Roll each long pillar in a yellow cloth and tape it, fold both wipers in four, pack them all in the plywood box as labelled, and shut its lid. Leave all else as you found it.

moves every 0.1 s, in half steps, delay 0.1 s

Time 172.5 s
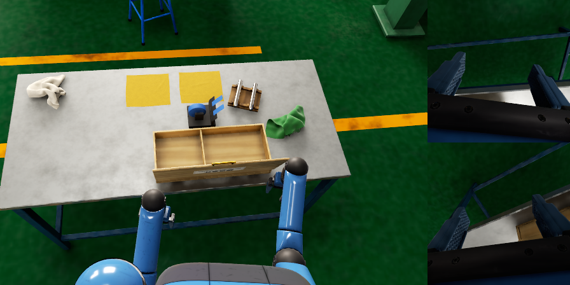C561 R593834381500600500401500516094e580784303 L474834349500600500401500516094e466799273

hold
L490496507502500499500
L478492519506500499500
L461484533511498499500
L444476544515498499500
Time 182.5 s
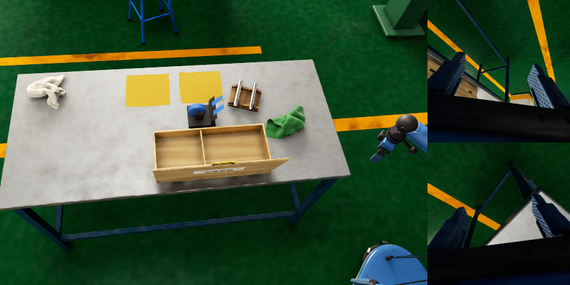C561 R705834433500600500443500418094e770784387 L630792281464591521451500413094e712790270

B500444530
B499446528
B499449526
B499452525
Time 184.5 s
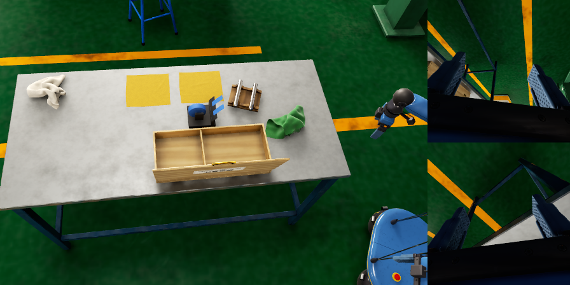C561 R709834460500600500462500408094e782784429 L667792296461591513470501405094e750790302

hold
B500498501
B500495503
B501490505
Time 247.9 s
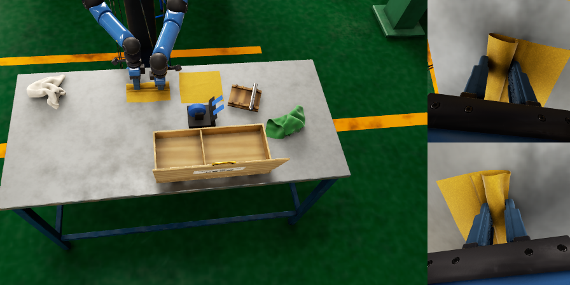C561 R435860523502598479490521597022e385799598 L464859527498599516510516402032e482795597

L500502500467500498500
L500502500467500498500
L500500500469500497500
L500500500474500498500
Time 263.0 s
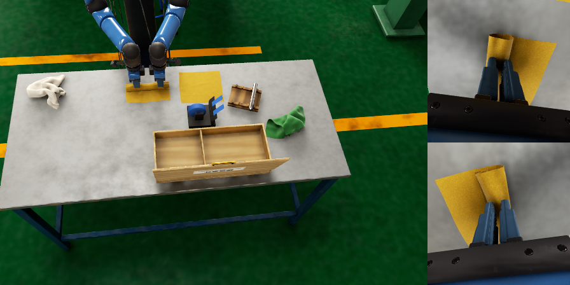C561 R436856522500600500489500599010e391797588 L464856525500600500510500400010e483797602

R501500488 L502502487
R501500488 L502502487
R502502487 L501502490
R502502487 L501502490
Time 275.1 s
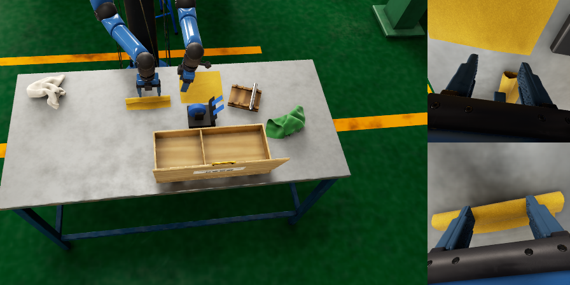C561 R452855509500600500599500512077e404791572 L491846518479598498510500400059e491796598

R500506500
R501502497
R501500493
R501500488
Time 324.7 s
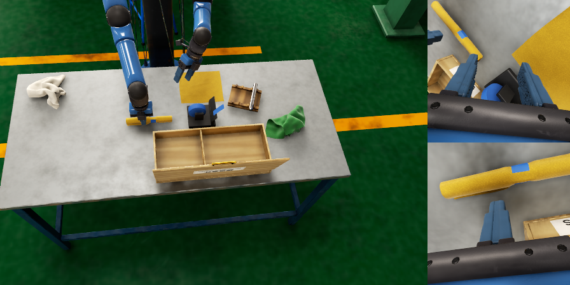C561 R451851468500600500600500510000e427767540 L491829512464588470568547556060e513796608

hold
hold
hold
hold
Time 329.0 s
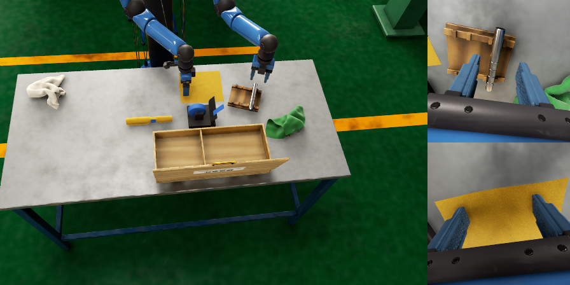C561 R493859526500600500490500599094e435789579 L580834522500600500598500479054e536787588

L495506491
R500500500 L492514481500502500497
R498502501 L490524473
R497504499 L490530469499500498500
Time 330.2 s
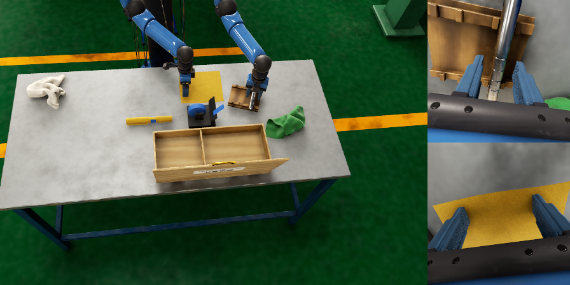C561 R493861526500600500490500599094e435789579 L576854510500600500598500479044e537782579

L499512498
hold
hold
L501500502
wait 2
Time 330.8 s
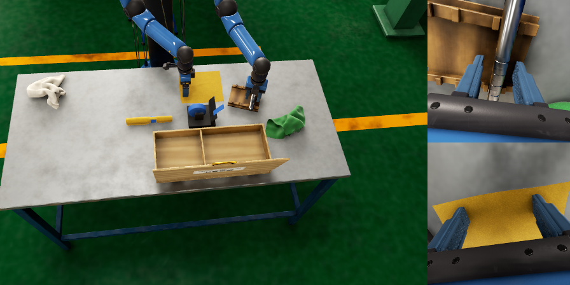C561 R493861526500600500490500599094e435789579 L576856510500600500598500479044e537782579

L500500500500500500460
L500500500500500500460
L500498500500500500460
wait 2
L500500500500500500470
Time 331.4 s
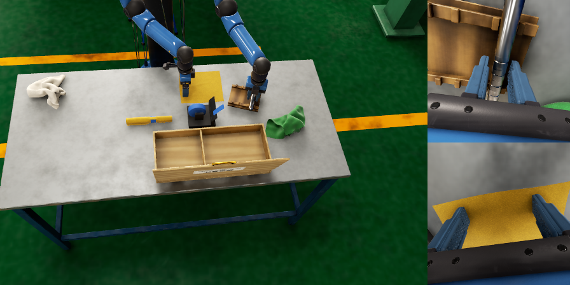C561 R493861526500600500490500599094e435789579 L576856510500600500598500479020e537782579

hold
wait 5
R488502499
R477502499
R465502498
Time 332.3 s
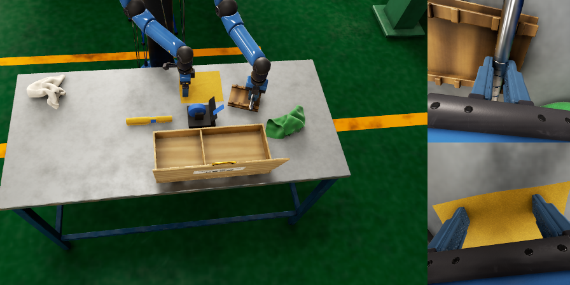C561 R491861526500600500490500599094e433790580 L576856510500600500598500479020e537782579

R456502499
R452502496
R451502497
R451502497
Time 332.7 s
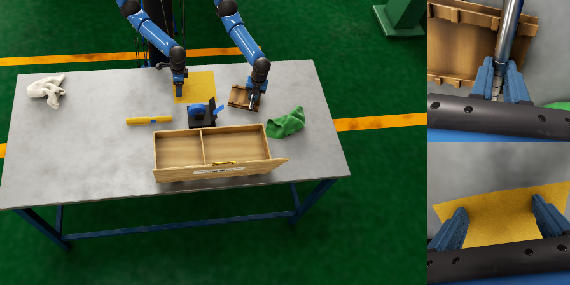C561 R482861525500600500490500599094e427793583 L576856510500600500598500479020e537782579

R451502497
R451502497500500500500
R451502497
R452502496
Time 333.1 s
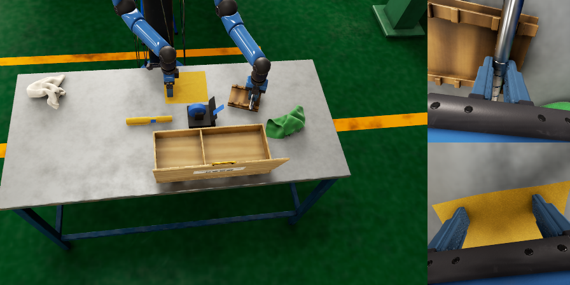C561 R472861525500600500490500599094e421795587 L576856510500600500598500479020e537782579

R452502496
R451502497
R452502499
R451502497
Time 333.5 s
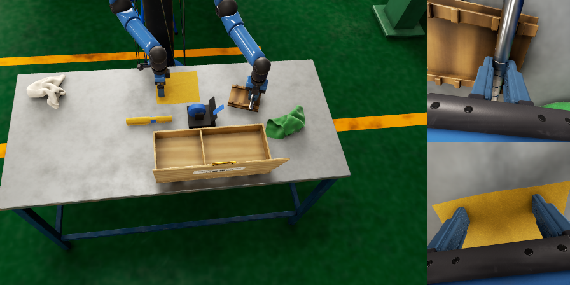C561 R461861524500600500490500599094e416796590 L576856510500600500598500479020e537782579

R451502497
R451502497
R452502496
R452502496
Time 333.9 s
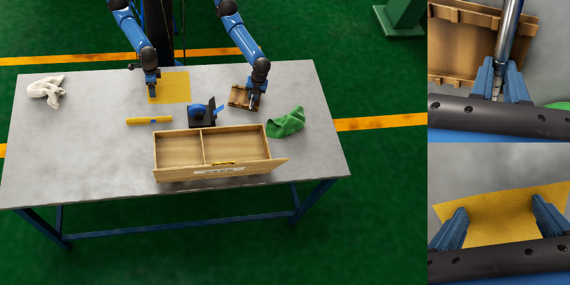C561 R451861523500600500490500599094e412797594 L576856510500600500598500479020e537782579

R453502498
R461502499
R472502499
R486502499
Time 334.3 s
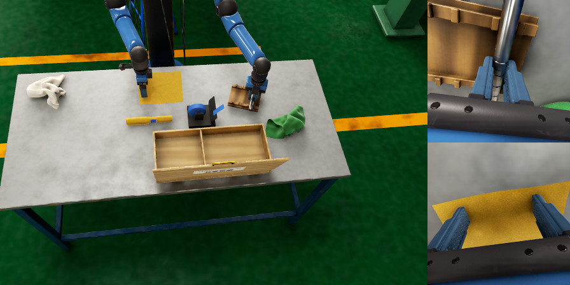C561 R442861523500600500490500599094e410797596 L576856510500600500598500479020e537782579

hold
R498502501
R498502501
R498500501 L500496500
R498490501 L500478500
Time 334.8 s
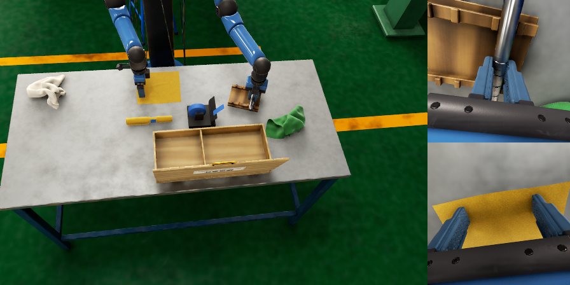C561 R441861523500600500490500599094e410797596 L576856510500600500598500479020e537782579

R498478501500500500492 L498456501500502500500
R493470504500500500494 L492450507500508500500
R487468509500500500481 L483452518500516500500
R476470515 L465462540500524500500
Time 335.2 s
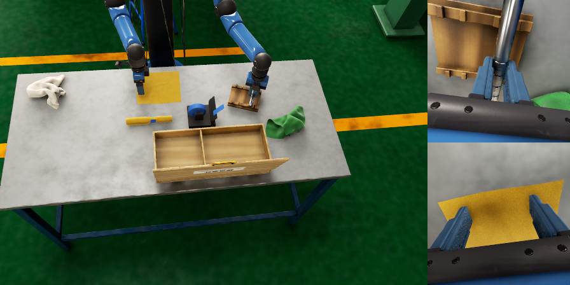C561 R440856523500600500490500599088e409797598 L574847512500600499596500473020e535785582

R465474519500500500475 L446474556502528499500
R454480525 L431486562502530499500
R452484528500500500486 L424488557500530500500
R460486531 L422494545500530500500
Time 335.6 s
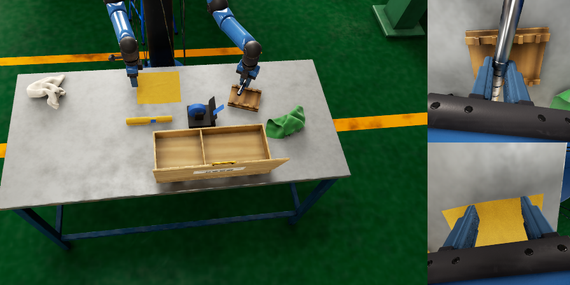C561 R431851528500600500490500599050e407798604 L560843524501600499588499452020e526793596

R470488532500500500484 L425498529500530500500
R481490536 L424500519501530502500
R490492540501500502489 L422498515501530502500
R497494536 L421498513500530500500
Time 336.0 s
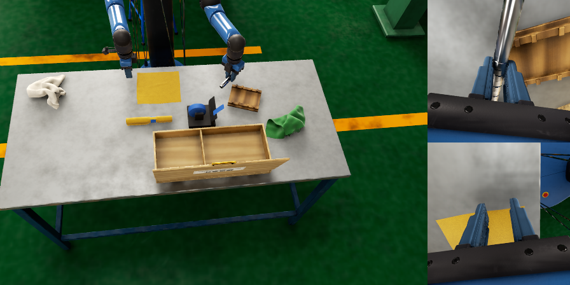C561 R426848536500600500490500599025e404797613 L543843529500600500574500433020e519796605

R499496528 L419500514500530500500
R500498516 L415500514500530500500
L414500513500530500500
L414500513501530502500
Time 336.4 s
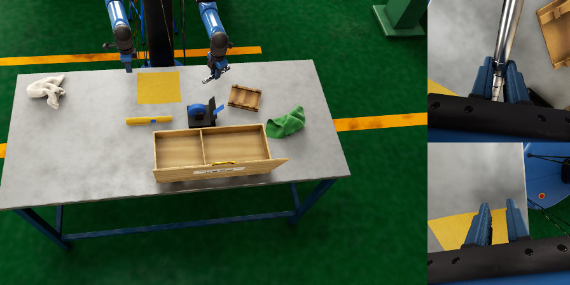C561 R426848540500600500490500599025e403797616 L525843532501600499557499418020e514797611

L414500513501530502500
L414500513500530500500
L413500511500530500500
L413500511501528502500
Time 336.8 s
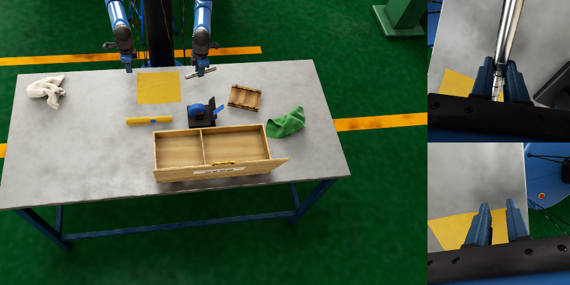C561 R426848540500600500490500599025e403797616 L506844534501600500537499407020e512797614

L413502508501526502500
L407502505500520500500
L400504500500514500500
L392508495501512502500
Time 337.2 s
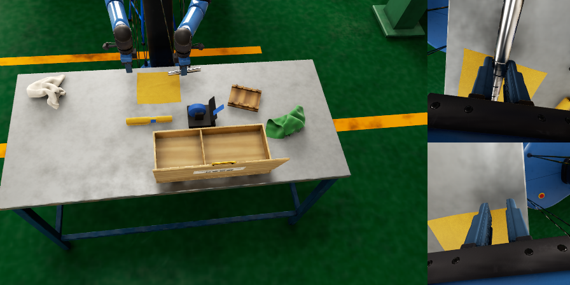C561 R426848540500600500490500599025e403797616 L485845536501600500521500402020e509797611

L391512491501510502500
L400514488498510501500
L415518489498510501500
L442524493501508502500
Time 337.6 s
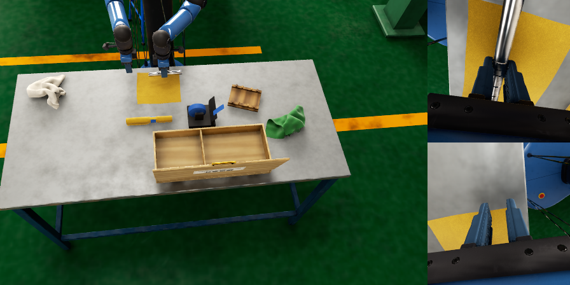C561 R426848540500600500490500599025e403797616 L464849534501600500513500401020e502795604

L468532495501506502500
L486540496498504501500
L496540497
L502524499
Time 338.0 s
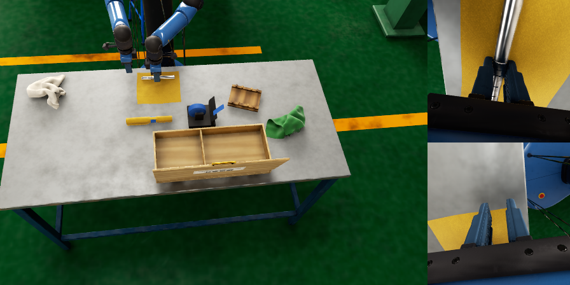C561 R426848540500600500490500599025e403797616 L459858533500600500510500400020e500794602

hold
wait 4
R501500502
hold
hold
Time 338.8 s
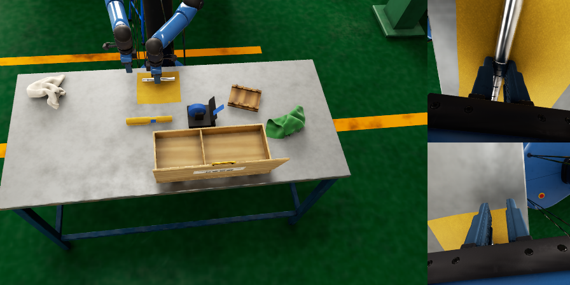C561 R426848540500600500490500599025e403797616 L459859533500600500510499400020e500794602

hold
L500498500
L500500500
L500502500
L500504500
L500504500
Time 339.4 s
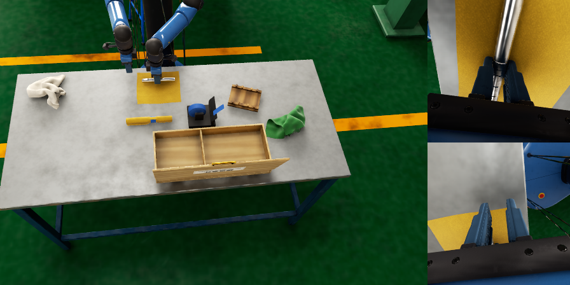C561 R426848540500600500490500599025e403797616 L459859533500600500510500400020e500794602

L498502501
L498502501
L501502502
hold
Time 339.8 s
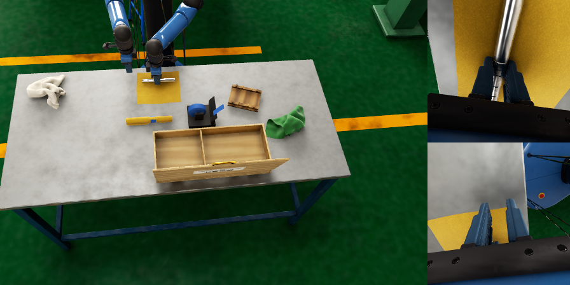C561 R426848540500600500490500599025e403797616 L459860533500600499510499400020e500794602

hold
L500498500500500500500
hold
hold
R501498502
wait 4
L500498500500500500512
L500500500
hold
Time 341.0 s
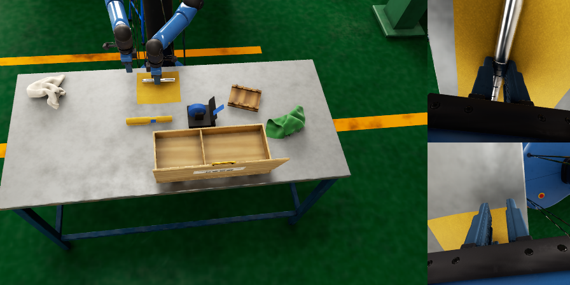C561 R426848540500600500490500599025e403797616 L459860533500600499510499400020e500794602

hold
hold
hold
hold
hold
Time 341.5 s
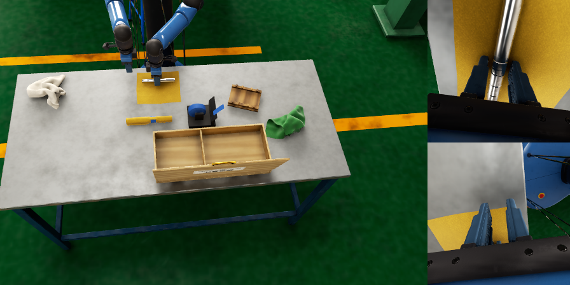C561 R426848540500600500490500599025e403797616 L459860533500600499510499400032e500794602

hold
hold
L501498502
L502498504502500499500
hold
L500500500
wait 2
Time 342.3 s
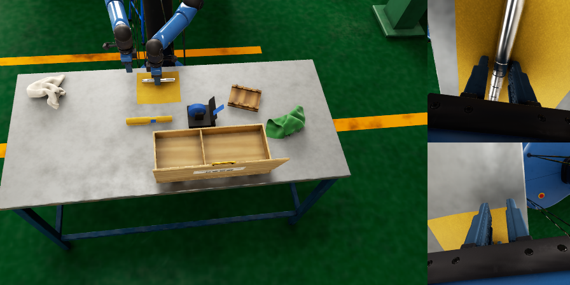C561 R426848540500600500490500599025e403797616 L459860533500600500510500400032e500794602

R503500501 L500492500
R510502501 L500482500
R518506504 L500474500
R525510505 L500468500500500500497
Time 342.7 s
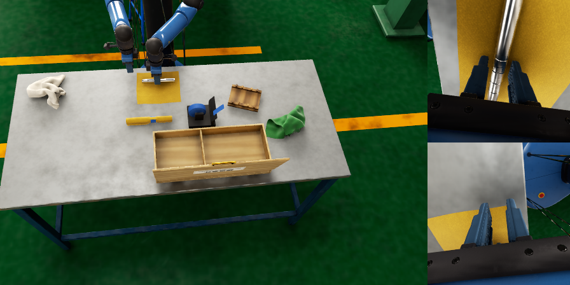C561 R428849541500600500490500599025e403797616 L459857533500600500510500400032e500794602

R530512504 L507474505
R531512503 L519486515500500500495
R532512505 L534496525
R531512506 L545498533
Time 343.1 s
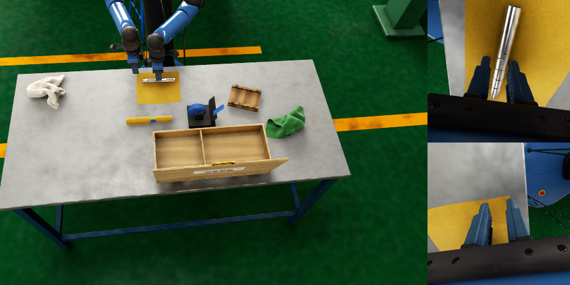C561 R435852541500600500490500599025e402797614 L463853536500600500510500400027e503795606

R529514507 L547498536
R528516505 L543500533
R522520504 L536510528
R517524502 L527524524
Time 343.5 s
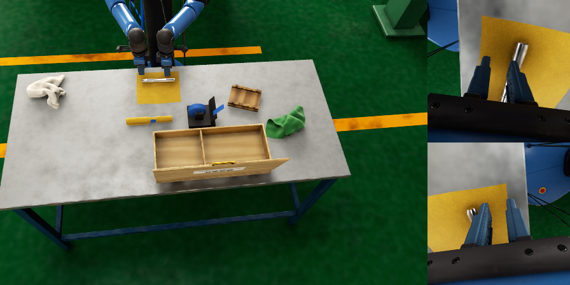C561 R441855543499600500490500599025e402797612 L473854543500600500510500400027e508797615

R510524501 L517530518
R505520502 L511528512
R503512501 L507520508
hold
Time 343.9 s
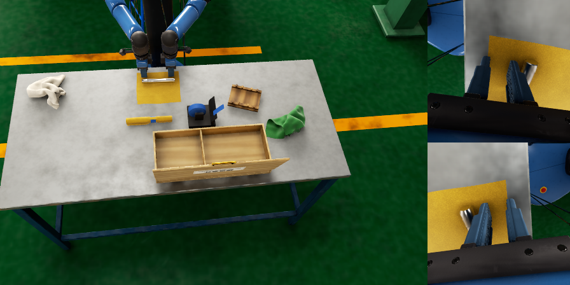C561 R442860543500600500490500599025e402797612 L475859546500600500510500401027e510797618

hold
R500500500
R502502499 L500502500
R501504497 L501504497
R501504497497500499500 L501506497
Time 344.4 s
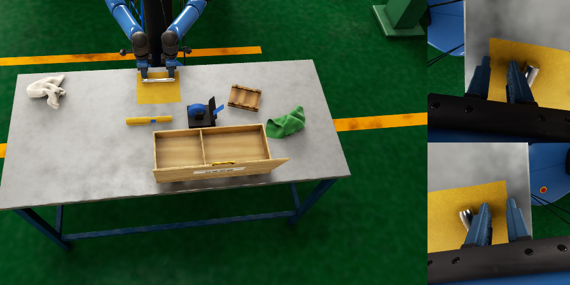C561 R443860543500600500490500599025e403797611 L476860546500600500510500400027e510797618

R501504497 L501506497
hold
hold
hold
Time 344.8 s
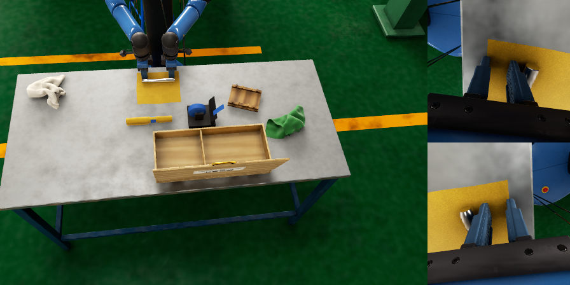C561 R443861542500600499490501599025e402797612 L476861546500600500510500400027e510797618

R498502501 L500500500
R500504500 L500502500
R500506500 L500504500
R500506500
L500504500502500499497
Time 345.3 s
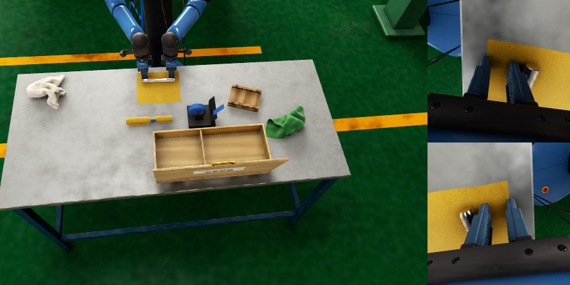C561 R443861542500600499490501599025e402797612 L476861546500600500510500400027e510797618

hold
R500508500500500500495 L500504500500500500492
R500506500
hold
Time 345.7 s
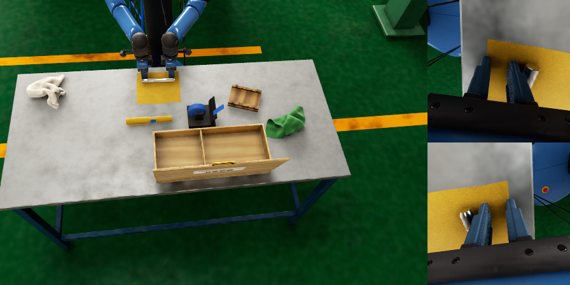C561 R443861542500600499490501599025e403797611 L476861546500600500510500401019e510797617

L501506502
hold
L501504502
R498506501500500500496 L501504502502500499497
hold
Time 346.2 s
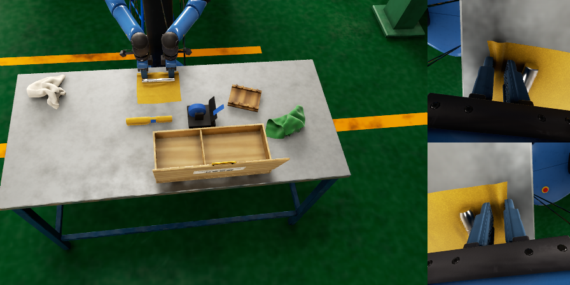C561 R443861542500600499490501599016e402797612 L476861546500600500510500401016e510797617

R500504500 L500506500
hold
R500506500500500500496 L501506502500500500495
L501504502
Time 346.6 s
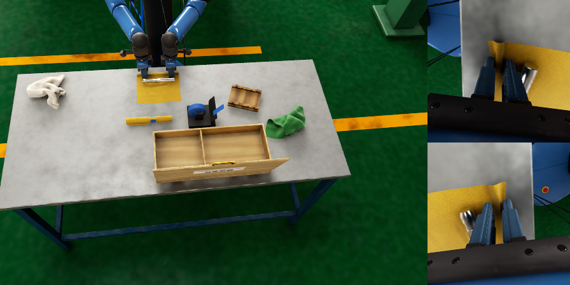C561 R443861542500600499490501599012e402797612 L475861545500600500510500401011e510797617

hold
L501506502
R498506501500500500497 L501506502502500499497
R498506501500500500497 L501506502502500499506
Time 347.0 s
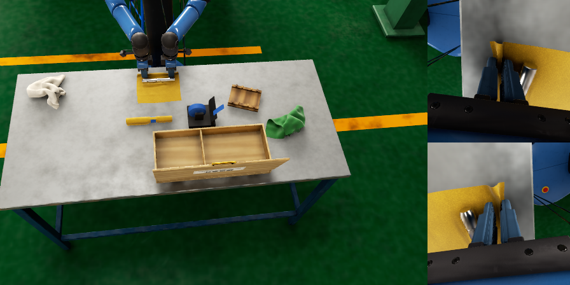C561 R443861542500600499490501599008e402797612 L475861545500600500510500401007e510797617

hold
hold
R498508501500500500497 L501504502500500500497
hold
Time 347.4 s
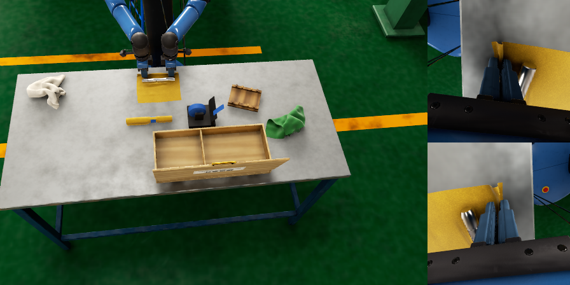C561 R443861542500600499490501599002e402797612 L475861546500600500510500401007e510797617

R500506500501500502505 L501506502
L501506502502500499506
hold
hold
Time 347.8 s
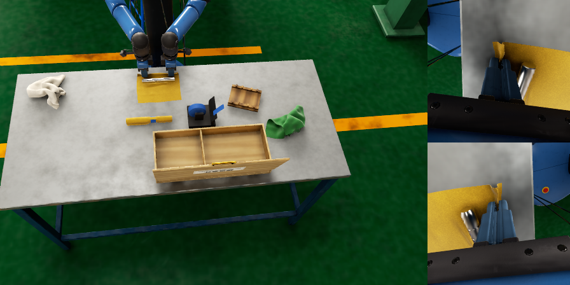C561 R443861542500600499490501599004e402797611 L475861546500600500510500401004e510797617

R498506501502500499495 L501506502500500500490
hold
hold
hold
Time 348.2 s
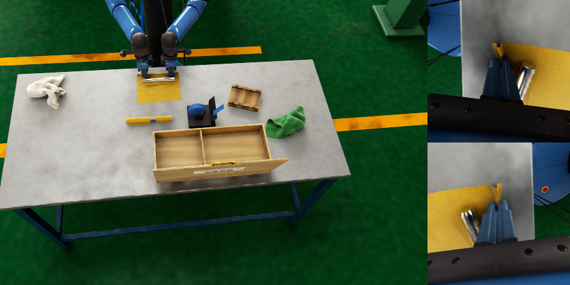C561 R443861542500600499490501599002e403797611 L475861546500600499510499401002e510797618

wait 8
R498504501 L503504501
R499500498 L502500499
R499494498 L501494497
R500488496 L502488495
R500486496 L502486495
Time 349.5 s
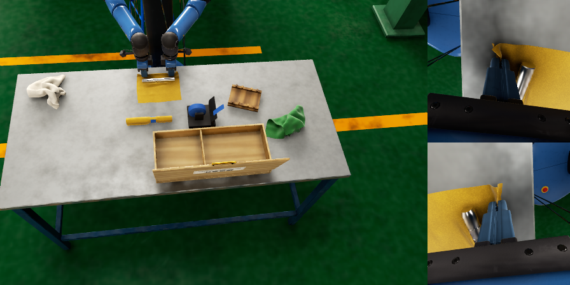C561 R443860542500600500490500599002e403797611 L476860545500600500510500401002e510797617

R501486493 L502488495
R501488490 L501488493
R501490490 L501488490
R501490490 L501490488
